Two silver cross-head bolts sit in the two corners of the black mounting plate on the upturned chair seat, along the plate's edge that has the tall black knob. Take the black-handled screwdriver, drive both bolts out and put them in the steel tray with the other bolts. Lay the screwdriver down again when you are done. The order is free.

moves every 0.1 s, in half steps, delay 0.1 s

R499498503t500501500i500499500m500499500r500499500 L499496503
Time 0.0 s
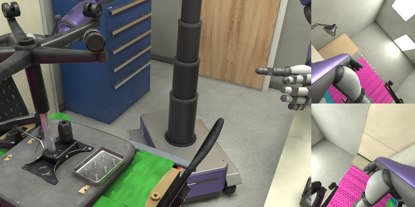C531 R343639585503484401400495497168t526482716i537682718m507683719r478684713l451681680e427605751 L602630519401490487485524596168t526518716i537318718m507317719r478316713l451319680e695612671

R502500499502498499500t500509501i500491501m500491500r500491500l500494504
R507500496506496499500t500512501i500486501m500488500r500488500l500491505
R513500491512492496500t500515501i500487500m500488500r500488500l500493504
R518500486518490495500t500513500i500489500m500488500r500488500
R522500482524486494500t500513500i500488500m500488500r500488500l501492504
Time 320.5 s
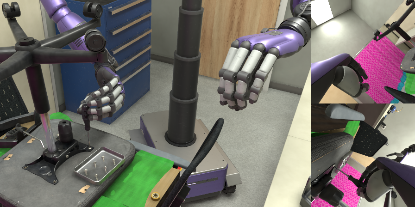C531 R436674522449504414586501449026t526556718i536608719m507608719r478605712l452608691e370580643 L552615451466583457573553544016t526439717i537397719m507397719r478396713l451392691e647536603

R504500499500514500500
R509500497500528500500
R510502502500522498500
hold
R499502506502502500500
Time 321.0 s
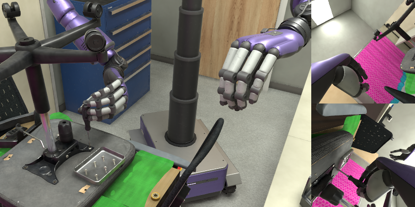C531 R437674522437504422578500437026t526556718i536608719m507608719r478605712l452608691e376587646 L553616451466583456573553544016t526439717i537397719m507397719r478396713l451392691e647536603

R497502504
hold
R502502502500500500500
R504502499500514500500e540530488
R507502495500526500500
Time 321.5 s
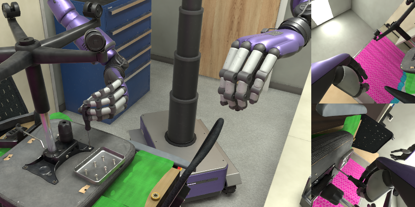C531 R436674522434503425575501434026t526556718i536608719m507608719r478604712l452608691e378588646 L553615451466583456573553544016t526439717i537397719m507397719r478396713l451392691e647536603

R509502497500522498500
hold
hold
hold
hold
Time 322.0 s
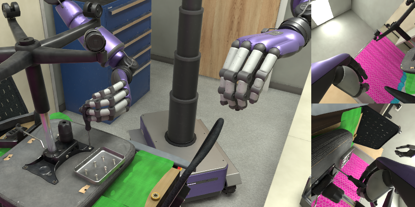C531 R437674521427504432568500427026t526556718i536608719m507608719r478605712l452608691e384593646 L552615451466583457573553544016t526439717i537397719m507397719r478396713l451392691e647536603

R500502502502502500500
R504502499502516500500
R507502497500526500500
R506502499500522500500
hold
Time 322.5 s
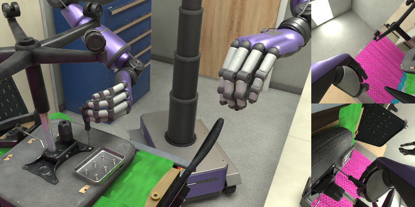C531 R437674521419504442558500419026t526556718i536608719m507608719r478605712l452608691e393599647 L553616451466583456573553544016t526439717i537397719m507397719r478396713l451392691e647536603

hold
hold
hold
R500502498500514500500
R505502495500528500500m500491497
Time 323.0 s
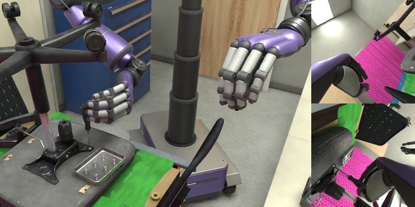C531 R437674521416503445555500416026t526556718i536608719m507608719r478604712l452608691e395600647 L553615451466583456573553544016t526439717i537397719m507397719r478396713l451392691e647536603

R507502497502524500500
hold
R497502506500500498500
hold
hold
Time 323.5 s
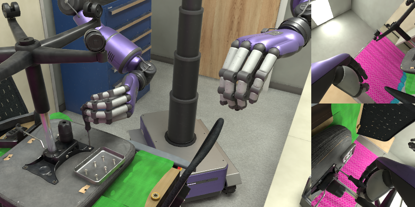C531 R437674521411504454546500411026t526556718i536608719m507608719r478605712l452608691e402604646 L552615452466583457573553544016t526439717i537397719m507397719r478396713l451392691e647536603

R503502496500514500500
R505502493500528500500
R507500495502524500500
R504500503
R501500506500500498500
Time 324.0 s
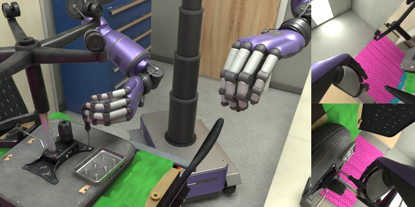C531 R438674521405503468532501405026t526556718i536608719m507609719r478605712l452608691e413609644 L553616451466583457573553544016t526439717i537397719m507397719r478396713l451392691e647536603

hold
R498502502
R498502500500502500500
R501502496500516500500
R503500494500526500500
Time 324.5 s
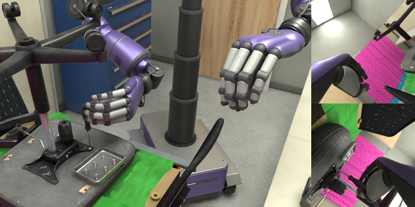C531 R437674521404503471529500404026t526556718i536608719m507608719r478605712l452608691e416610644 L553615451466583457573553544016t526439717i537397719m507397719r478396713l451392691e647536603

R505500495502522498500
hold
hold
hold
R497502504500500500500
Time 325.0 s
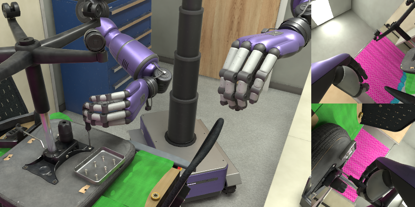C531 R438674520402504481519501402026t526556718i536608719m507608719r478605712l452608691e423612641 L552615452466583457573553544016t526439717i537397719m507397719r478396713l451392691e647536603

R501502496500514500500e553506460
R503502492500526500500
R505500495500522500500
hold
hold
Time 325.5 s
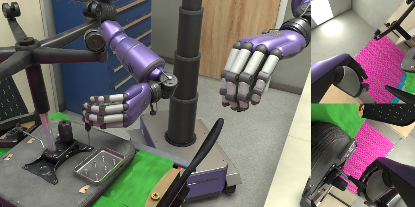C531 R438674520400503495505500400026t526556718i536608719m507608719r478605712l452608691e433613636 L553616451466583457573553544016t526439717i537397719m507397719r478396713l451392691e647536603

hold
hold
R501502494500514498500t502526492i500484495
R502502490500528498500
R503500492500524498500
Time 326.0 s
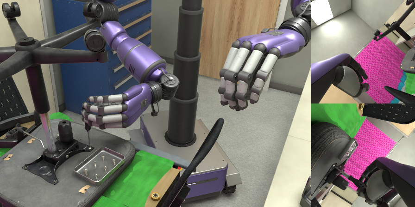C531 R438674520400503504496500400026t526556718i536608719m507609719r478605712l452608691e440613632 L553615451466583456573553544016t526439717i537397719m507397719r478396713l451392691e647536603

R502500500
L490488511
hold
hold
R499502506502486500500
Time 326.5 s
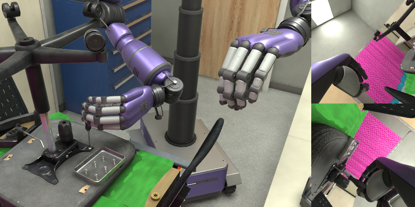C531 R438674520400504509491500400026t526556718i536608719m507609719r478605712l452608691e443613630 L553616451466583456573552544016t526439717i537397719m507397719r478396713l451392691e647536603

R500502510502474500500
R496502514500480500500
R494500509
hold
R502500498
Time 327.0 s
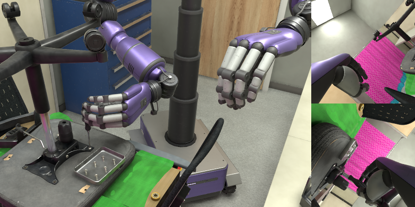C531 R438674520400504496504500400026t526556717i536609719m507609719r478605712l452608691e434613636 L553616451467584456573552545016t526439717i537397719m507397719r478396713l451392691e647536603

hold
hold
hold
R500500502500498500500
R502500502500492500500
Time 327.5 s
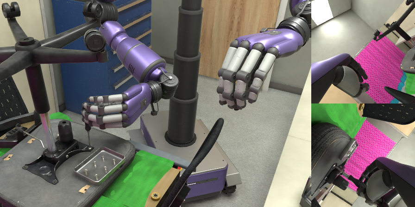C531 R438674520400504497503500400026t526556717i536609719m507609719r478605712l452608691e434613635 L553616451467584456573552544016t526439717i537397719m507397719r478396713l451392691e647536603

R497500508500482500500
R494502513500480500500
R494502511500488500500
hold
hold
